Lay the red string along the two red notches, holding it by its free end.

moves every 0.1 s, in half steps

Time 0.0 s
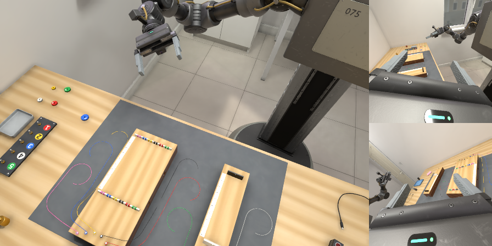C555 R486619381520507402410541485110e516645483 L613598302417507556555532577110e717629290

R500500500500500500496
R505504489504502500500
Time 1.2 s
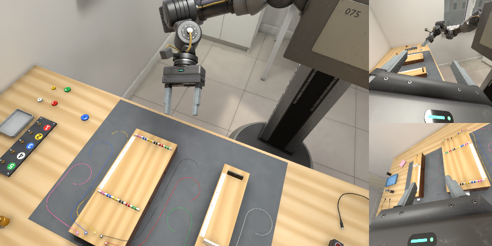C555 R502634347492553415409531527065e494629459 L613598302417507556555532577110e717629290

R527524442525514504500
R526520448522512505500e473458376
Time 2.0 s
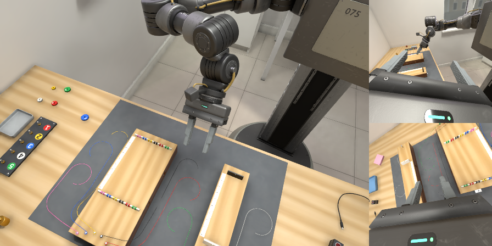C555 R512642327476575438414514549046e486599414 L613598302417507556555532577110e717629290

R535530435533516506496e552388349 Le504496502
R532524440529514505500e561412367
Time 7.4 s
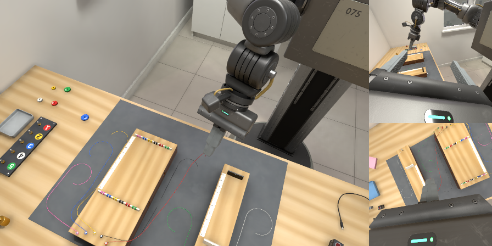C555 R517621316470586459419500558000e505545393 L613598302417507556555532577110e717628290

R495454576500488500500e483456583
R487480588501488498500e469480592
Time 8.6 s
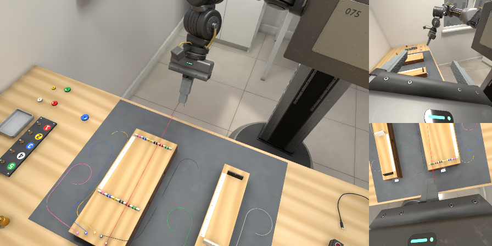C555 R502637364481587454408500539000e485566447 L613598302417507556555532577110e717628290

R482582540
R486582531
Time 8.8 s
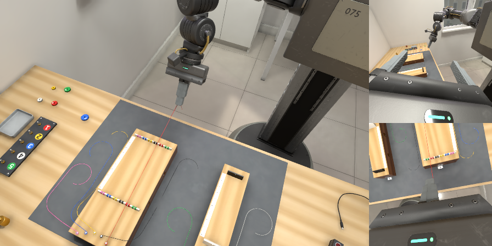C555 R500646368481587454408500539000e485572452 L613598302417507556555532577110e717628290

R489578526
R494564517
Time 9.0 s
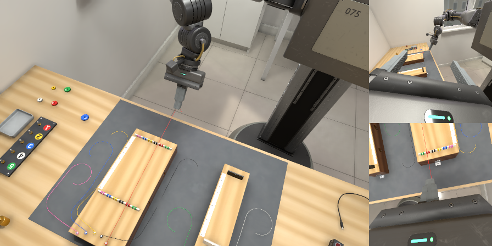C555 R499654370480587454408500539000e484577455 L613598302417507556555532577110e717628290

R499550511
R502528505
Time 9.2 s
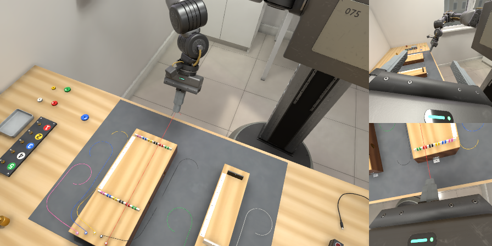C555 R498659372480587454408500539000e484580456 L613598302417507556555532577110e717628290

hold
hold
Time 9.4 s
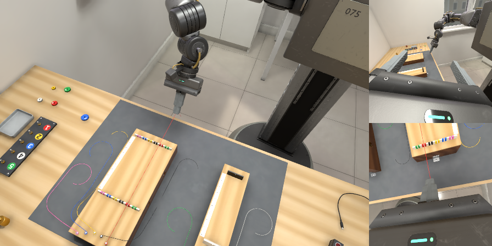C555 R498661372480586454408500539000e484581456 L613598302417507556555532577110e717628290

hold
R504512500
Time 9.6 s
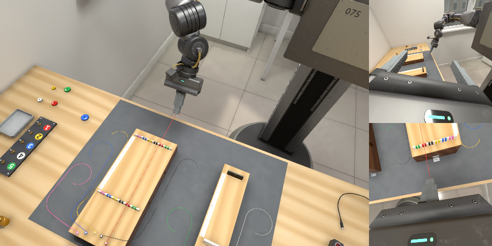C555 R498661372480586454408500539000e484581456 L613598302417507556555532577110e717628290

R506524501
R504532502
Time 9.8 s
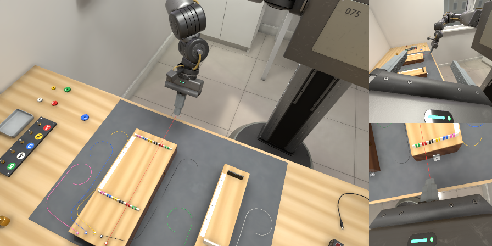C555 R499662372480586454408500539000e484582455 L613598302417507556555532577110e717628290

R502530501
R502530501
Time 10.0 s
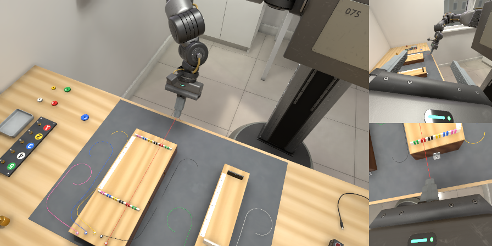C555 R499666372480587454408500539000e484584455 L613598302417507556555532577110e717628290

R502530501497498501500
R501536498
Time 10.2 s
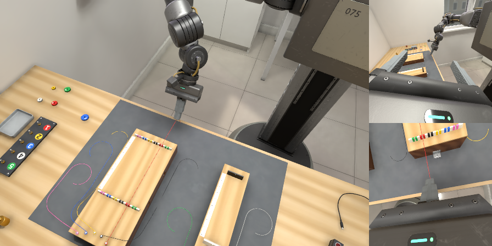C555 R499670372480586453408500539000e484585455 L613598302417507556555532577110e717628290

R498542495496500503500
R496544491
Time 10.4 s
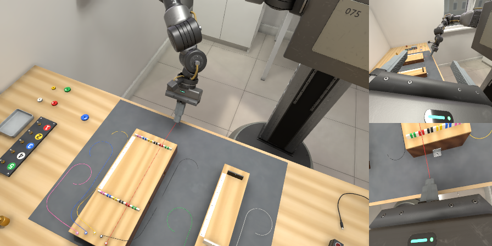C555 R499673371480586453408500539000e484587454 L613598302417507556555532577110e717628290

R496540487497500501500
R496530487496500500500
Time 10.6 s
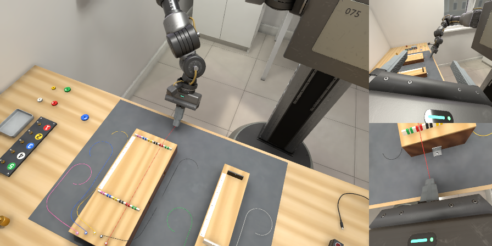C555 R498678370479585452408499539000e483589452 L613598302417507556555532577110e717628290

R495522488495500502535
hold
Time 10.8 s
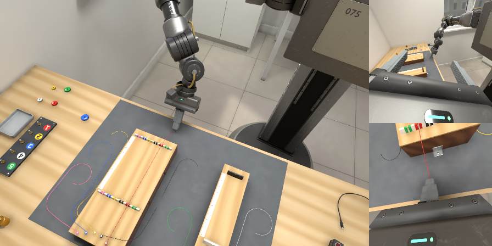C555 R498680369479584450408500539000e483591452 L613598302417507556555532577110e717628290

hold
hold
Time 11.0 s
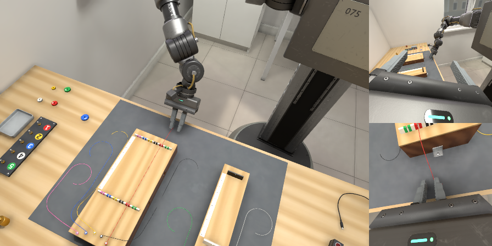C555 R498681368479584450408500539026e483591452 L613598302417507556555532577110e717628290

hold
hold
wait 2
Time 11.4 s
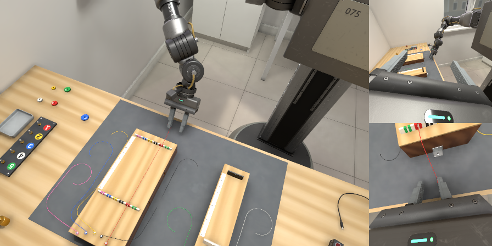C555 R498681368479584450408500539035e483591452 L613598302417507556555532577110e717628290

R504494500
R509490500
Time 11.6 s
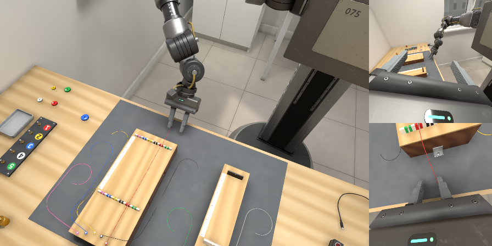C555 R498680368479584450408500539035e483591452 L613598302417507556555532577110e717628290

R513488502
R515488505
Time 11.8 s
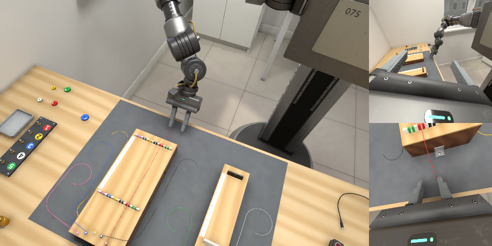C555 R499679369479584450408500539035e483591452 L613598302417507556555532577110e717628290

R517490506
R513494509
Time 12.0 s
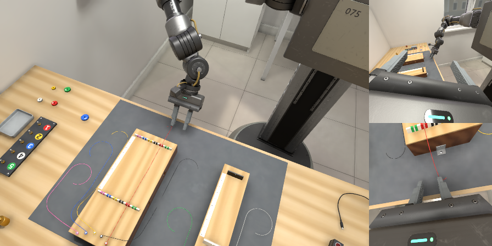C555 R501678369479584450408500539035e483590452 L613598302417507556555532577110e717628290

R512496511
R512498513e505510512
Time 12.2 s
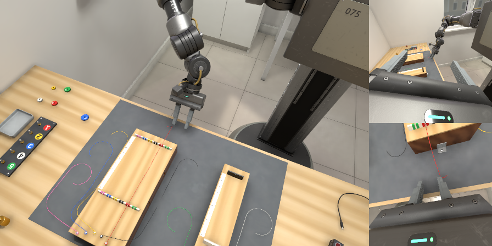C555 R502678370479584450408500539035e483590453 L613598302417507556555532577110e717628290

R510498512
R509498513
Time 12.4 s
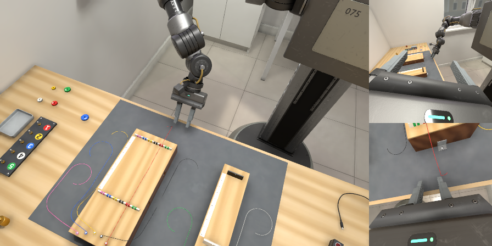C555 R503678372479584450408500539035e484592454 L613598302417507556555532577110e717628290

R508496511
R506498510
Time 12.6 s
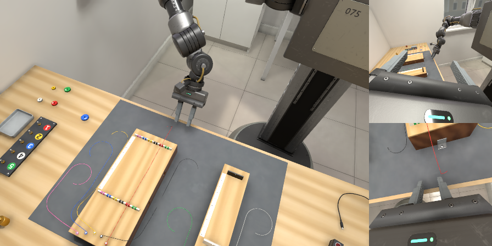C555 R504677373479584450408500539035e484592455 L613598302417507556555532577110e717628290

R504498506
hold
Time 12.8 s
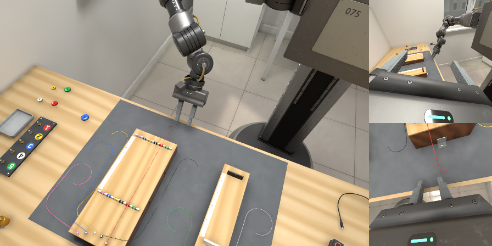C555 R504677374479584450408500539035e484592456 L613598302417507556555532577110e717628290

hold
hold
R500476500
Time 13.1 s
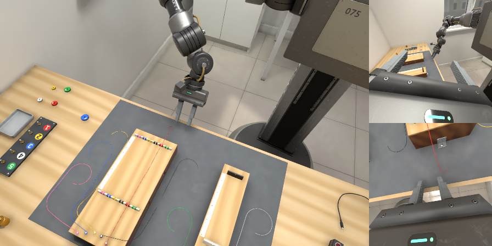C555 R504677374479584450408500539035e484592456 L613598302417507556555532577110e717628290

R497450496500500500509
R488432480
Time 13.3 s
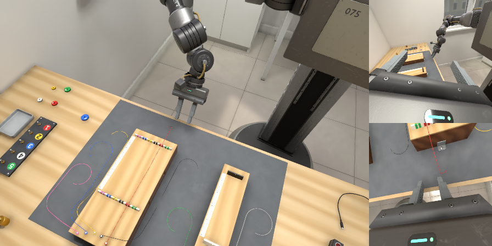C555 R504672373479584450408500539035e484590457 L613598302417507556555532577110e717628290

R477428461500500500519
R468422448
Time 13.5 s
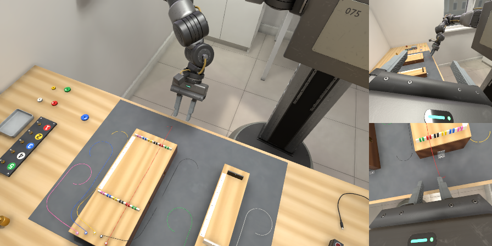C555 R503667371479584449408500539035e484586455 L613598302417507556555532577110e717628290

R465420444502500501530
R467418445e498448459
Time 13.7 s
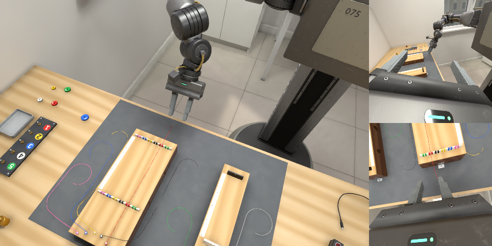C555 R498657364479584450408500538045e483582451 L613598302417507556555532577110e717628290

R467418445500500500530
R465416444
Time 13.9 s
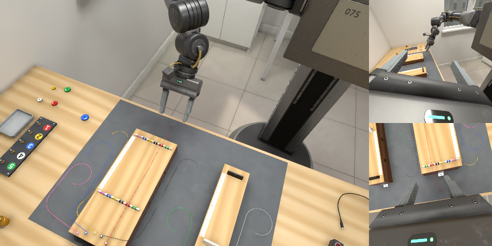C555 R495649359479584450408500538074e483577447 L613598302417507556555532577110e717629290

R466420447500500500506
R472434457
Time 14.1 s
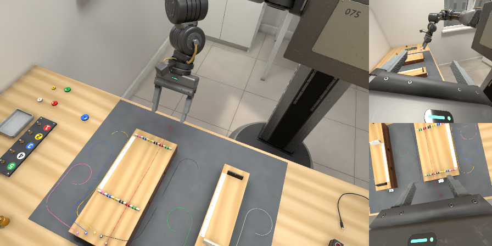C555 R492642355479584449408500538080e484573444 L613598302417507556555532577110e717629290

R480452468
R490472484
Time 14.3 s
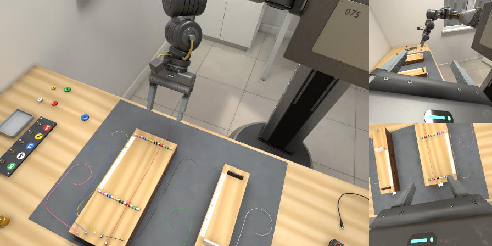C555 R489635350479584450408500538080e484570442 L613598302417507556555532577110e717629290

R496488494
hold
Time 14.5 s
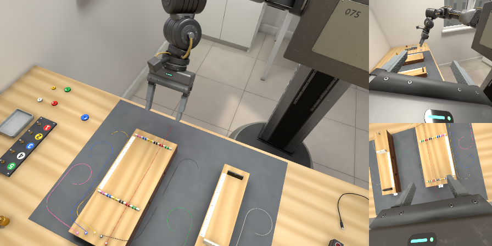C555 R489634349479584450408500538080e484570441 L613598302417507556555532577110e717629290

hold
hold
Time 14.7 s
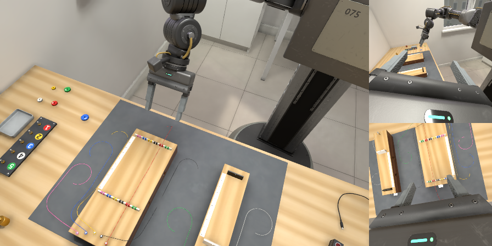C555 R489634349479584450408500538080e484570441 L613598302417507556555532577110e717629290

hold
hold
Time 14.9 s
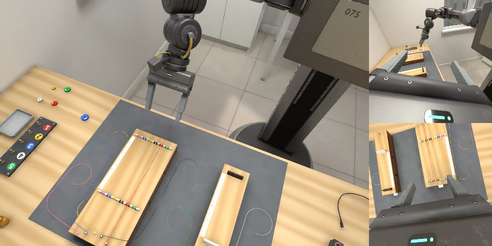C555 R489634349479584450408500538080e484570441 L613598302417507556555532577110e717629290

hold
hold
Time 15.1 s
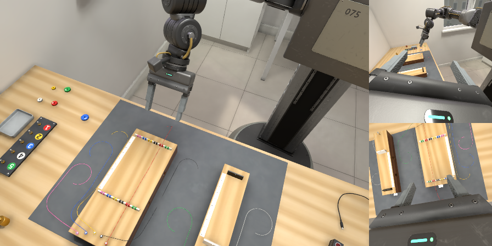C555 R489634349479584450408500538080e484570441 L613598302417507556555532577110e717629290

hold
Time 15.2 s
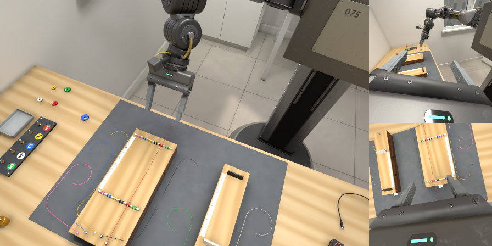C555 R489634349479584450408500538080e484570441 L613598302417507556555532577110e717629290

R500500500
done
